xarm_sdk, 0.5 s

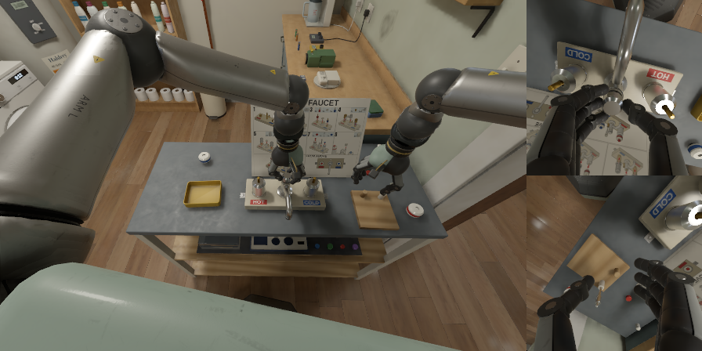R 543 -245 159, -1 0 -100, 56 83 0, 59, tips 0 -39 145, 23 37 146, 0 38 147, -23 37 147. L 542 18 130, 3 -6 -100, -33 94 -6, 25, tips 0 20 145, 23 -17 145, 0 -23 147, -23 -15 145. Base. Head 11 53. Camera 129 14 678, 59 12 -80, 19 -98 0
right.set_servo_cartesian([543.4, -244.7, 159.4, -179.9, -0.4, 146.0])
right.set_gripper_position(397)
right.move_thumb(0.0, -39.0, 145.1)
right.move_index(23.0, 37.3, 146.5)
right.move_middle(0.0, 37.6, 146.8)
right.move_ring(-23.0, 37.0, 146.7)
left.set_servo_cartesian([542.3, 17.6, 129.6, -176.4, 0.3, -160.8])
left.set_gripper_position(170)
left.move_thumb(0.0, 19.7, 144.7)
left.move_index(23.0, -16.6, 145.1)
left.move_middle(0.0, -23.3, 147.3)
left.move_ring(-23.0, -14.6, 145.2)
base.move(0.0, 0.0, 0.0)
head.move(11.0, 53.1)

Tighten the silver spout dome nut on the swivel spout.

right.set_servo_cartesian([543.4, -244.9, 159.4, -179.9, -0.4, 146.0])
right.set_gripper_position(399)
right.move_thumb(0.0, -38.6, 145.1)
right.move_index(23.0, 37.7, 146.5)
right.move_middle(0.0, 37.5, 146.3)
right.move_ring(-23.0, 37.6, 146.7)
left.set_servo_cartesian([545.2, 15.3, 129.5, -177.0, 0.2, -229.4])
left.set_gripper_position(74)
left.move_thumb(0.0, 14.8, 142.7)
left.move_index(23.0, -19.2, 145.8)
left.move_middle(0.0, -15.8, 145.3)
left.move_ring(-23.0, -17.2, 146.0)
